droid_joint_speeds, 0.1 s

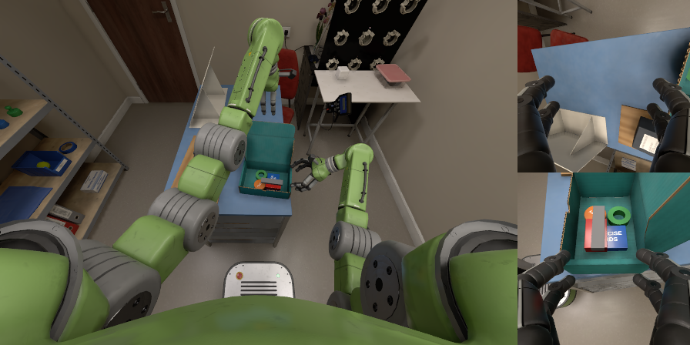R joints 20 -20 80 34 91 -128 40, 494 -162 930, 9 71 -70, 99 -12 0, 80, tips 18 -48 147, 18 48 147, -18 47 146, -18 -48 147. L joints -21 56 33 30 37 -117 52, 735 -47 1159, 40 -12 -91, -91 12 -41, 120, tips 19 68 146, 18 -68 147, -18 -68 146, -18 68 147. Torso joints 744. Base. Head 0 57. Camera 105 -1 1577, 54 0 -84, 0 -100 0

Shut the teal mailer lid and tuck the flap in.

[-0.02, -0.03, 0.03, 0.02, 0.00, 0.01, 0.02, 0.37, 0.000, 0.000, 0.000, 0.000, 0.000, 0.000, 0.000, 0.000, 0.000, 0.000, 0.000, 0.000, 0.01, -0.05, 0.07, 0.02, 0.03, -0.05, 0.02, 0.05, 0.000, 0.000, 0.000, 0.000, 0.000, 0.000, 0.000, 0.000, 0.000, 0.000, 0.000, 0.000, 0.000, 0.000, 0.000, 0.00, 0.00, 0.00]
